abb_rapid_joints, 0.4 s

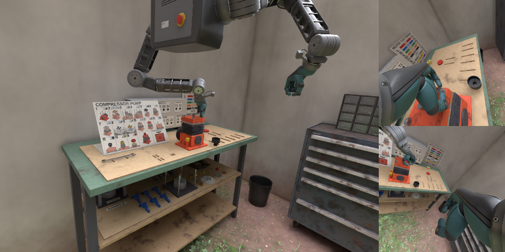R joints 116 -3 133 133 101 80 6, 295 -379 382, 0 1 -100, 65 76 0, 7, tips 17 31 106, 18 62 107, 7 44 74, -10 40 66. L joints -22 19 -47 121 -40 -88 84, 264 112 199, 0 -1 -100, -82 -57 0, 6, tips 17 -32 106, 18 -62 108, 7 -43 74, -10 -40 66. Torso joints 698. Base. Camera -588 -672 425, 67 70 -24, 73 -68 6
T_ROB_R: MoveAbsJ [116.4,-2.8,132.8,133.0,101.2,79.6,5.5], vmax, fine, tool0;
T_ROB_R: g_MoveTo 6.6;
T_ROB_R: Set_thumb [17.3,31.3,105.9];
T_ROB_R: Set_index [18.2,62.2,107.3];
T_ROB_R: Set_middle [6.6,43.7,73.9];
T_ROB_R: Set_ring [-9.8,40.4,65.7];
T_ROB_L: MoveAbsJ [-22.3,19.2,-46.5,120.8,-40.3,-87.6,84.2], vmax, fine, tool0;
T_ROB_L: g_MoveTo 6.1;
T_ROB_L: Set_thumb [17.3,-31.7,106.1];
T_ROB_L: Set_index [18.1,-62.3,107.8];
T_ROB_L: Set_middle [6.5,-43.3,74.4];
T_ROB_L: Set_ring [-9.8,-40.4,65.7];
Set_torso [698.5];
Set_base [0.0,0.0,0.0];

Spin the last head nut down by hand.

T_ROB_R: g_MoveTo 6.1;
T_ROB_R: Set_thumb [17.4,31.4,105.9];
T_ROB_R: Set_index [18.2,61.7,107.2];
T_ROB_R: Set_middle [6.6,43.7,73.3];
T_ROB_R: Set_ring [-9.9,40.4,65.8];
T_ROB_L: MoveAbsJ [-22.4,19.4,-46.5,120.9,-40.3,-87.6,84.2], vmax, fine, tool0;
T_ROB_L: g_MoveTo 0.0;
T_ROB_L: Set_thumb [18.3,-38.4,103.7];
T_ROB_L: Set_index [19.9,-54.4,104.7];
T_ROB_L: Set_middle [6.6,-43.3,71.4];
T_ROB_L: Set_ring [-9.8,-40.4,62.7];
Set_base [-0.2,0.0,0.0];
